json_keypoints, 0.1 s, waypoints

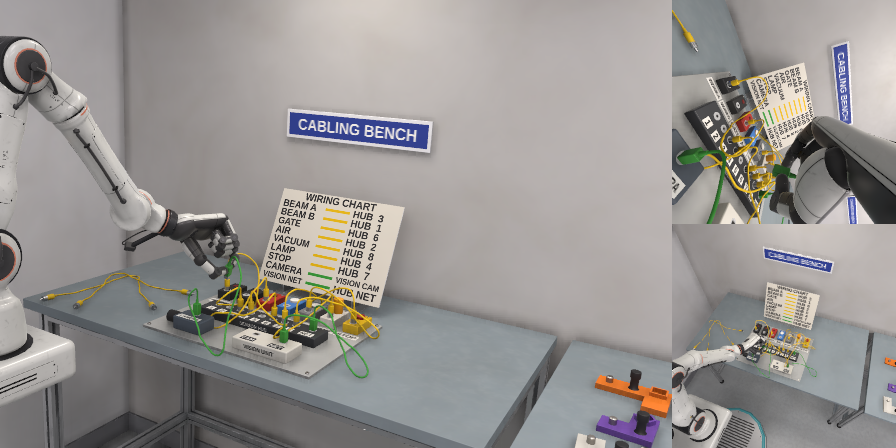R 622 -142 175, 26 -62 -74, 96 9 26, 1, tips 26 50 154, 26 82 157, 9 64 89, -15 61 79, -31 60 72. Base. Camera -624 -1128 671, 85 48 -22, 50 -87 6
{"arm": {"points": [590.8, -67.4, 263.1, 611.8, -143.1, 171.8, 632.2, -141.2, 177.4], "thumb": [25.7, 50.1, 154.4], "index": [25.6, 81.5, 156.6], "middle": [9.3, 63.8, 88.8], "ring": [-14.7, 61.3, 79.2], "little": [-31.1, 59.7, 72.2]}, "base": [0.0, 0.0, 0.000]}

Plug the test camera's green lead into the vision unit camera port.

{"arm": {"points": [598.3, -113.8, 237.8, 601.2, -208.2, 163.2, 621.1, -207.3, 165.4], "thumb": [27.8, 71.7, 143.2], "index": [30.4, 60.2, 143.6], "middle": [9.3, 63.7, 88.7], "ring": [-15.1, 61.8, 78.8], "little": [-30.4, 59.6, 72.2]}, "base": [0.3, 0.0, 0.000]}
